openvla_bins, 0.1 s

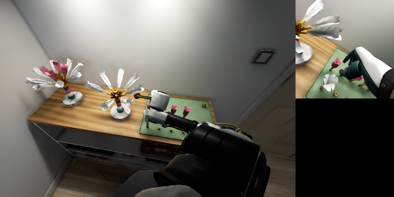R 27 30 745, -13 56 82, 14 -81 57, 14, tips 15 26 125, 16 67 126, 6 43 74, -10 40 66, -22 39 59. Base. Head -46 46. Camera 1552, 0 -69 -72

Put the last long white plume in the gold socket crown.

132 141 134 126 117 133 35 128 128 128 128 128 128 128 128 128 128 128 128 128 128 128 128 128 128 128 128
